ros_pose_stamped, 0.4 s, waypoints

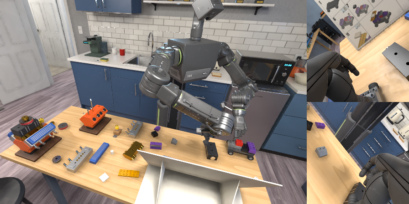R 418 -180 992, 0 0 -100, -87 50 0, 22, tips 13 15 90, 14 63 91, 5 37 62, -8 34 55, -18 33 50. L 444 12 958, 0 -1 -100, -81 59 0, 30, tips 13 -10 104, 12 -69 106, 5 -37 62, -9 -34 55, -18 -33 49. Base. Camera 771 -655 1508, -75 42 -51, 46 89 4
right_pose: {position: {x: 0.4177, y: -0.1801, z: 0.9916}, orientation: {x: 0.501, y: -0.865, z: -0.001, w: 0.000}}
right_gripper: {position: 0.0222}
right_thumb: {thumb_x: 0.0135, thumb_y: 0.0153, thumb_z: 0.0904}
right_index: {index_x: 0.0138, index_y: 0.0633, index_z: 0.0909}
right_middle: {middle_x: 0.0053, middle_y: 0.0368, middle_z: 0.0623}
right_ring: {ring_x: -0.0083, ring_y: 0.0338, ring_z: 0.0555}
right_little: {little_x: -0.0181, little_y: 0.0328, little_z: 0.0504}
left_pose: {position: {x: 0.4440, y: 0.0123, z: 0.9578}, orientation: {x: 0.453, y: -0.891, z: 0.003, w: 0.000}}
left_gripper: {position: 0.0302}
left_thumb: {thumb_x: 0.0127, thumb_y: -0.0100, thumb_z: 0.1044}
left_index: {index_x: 0.0121, index_y: -0.0689, index_z: 0.1055}
left_middle: {middle_x: 0.0054, middle_y: -0.0367, middle_z: 0.0623}
left_ring: {ring_x: -0.0087, ring_y: -0.0342, ring_z: 0.0550}
left_little: {little_x: -0.0180, little_y: -0.0335, little_z: 0.0491}
base: {forward: 0.0000, left: 0.0000, turn_left: 0.000}

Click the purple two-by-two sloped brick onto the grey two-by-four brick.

right_pose: {position: {x: 0.4177, y: -0.1794, z: 0.9915}, orientation: {x: 0.501, y: -0.865, z: -0.001, w: 0.000}}
right_gripper: {position: 0.0220}
right_thumb: {thumb_x: 0.0134, thumb_y: 0.0158, thumb_z: 0.0903}
right_index: {index_x: 0.0133, index_y: 0.0627, index_z: 0.0911}
right_middle: {middle_x: 0.0053, middle_y: 0.0368, middle_z: 0.0624}
right_ring: {ring_x: -0.0083, ring_y: 0.0340, ring_z: 0.0555}
right_little: {little_x: -0.0179, little_y: 0.0328, little_z: 0.0505}
left_pose: {position: {x: 0.4411, y: 0.0086, z: 0.9480}, orientation: {x: 0.467, y: -0.884, z: 0.003, w: 0.000}}
left_gripper: {position: 0.0305}
left_thumb: {thumb_x: 0.0130, thumb_y: -0.0102, thumb_z: 0.1042}
left_middle: {middle_x: 0.0054, middle_y: -0.0367, middle_z: 0.0624}
left_ring: {ring_x: -0.0088, ring_y: -0.0343, ring_z: 0.0552}
left_little: {little_x: -0.0172, little_y: -0.0324, little_z: 0.0497}
base: {forward: 0.0000, left: 0.0001, turn_left: 0.000}
